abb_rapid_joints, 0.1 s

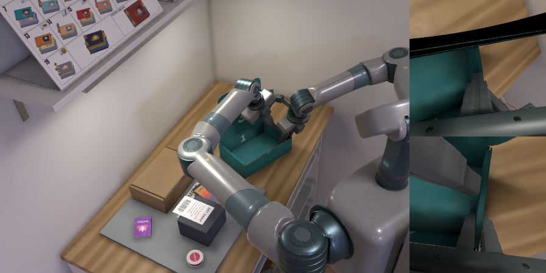R joints 96 40 -107 114 69 -70 75, 633 -183 18, 33 3 -94, 7 -100 -1, 10. L joints 87 7 -84 75 93 -67 70, 676 -161 90, 6 -47 -88, 5 -88 47, 0. Torso joints 626. Base. Camera -317 650 1161, 67 -35 -66, -53 -84 -9
T_ROB_R: MoveAbsJ [95.5,40.3,-106.9,113.9,68.8,-69.7,75.2], vmax, fine, tool0;
T_ROB_R: g_MoveTo 9.5;
T_ROB_L: MoveAbsJ [86.5,7.2,-84.3,75.5,92.7,-66.8,70.1], vmax, fine, tool0;
T_ROB_L: g_MoveTo 0.0;
Set_torso [626.4];
Set_base [0.0,0.0,0.0];

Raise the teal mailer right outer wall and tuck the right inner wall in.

T_ROB_R: MoveAbsJ [95.4,40.3,-107.0,113.6,69.1,-69.8,74.8], vmax, fine, tool0;
T_ROB_R: g_MoveTo 24.5;
T_ROB_L: MoveAbsJ [90.8,13.3,-84.8,84.1,95.0,-71.7,73.7], vmax, fine, tool0;
Set_base [0.2,0.0,0.0];
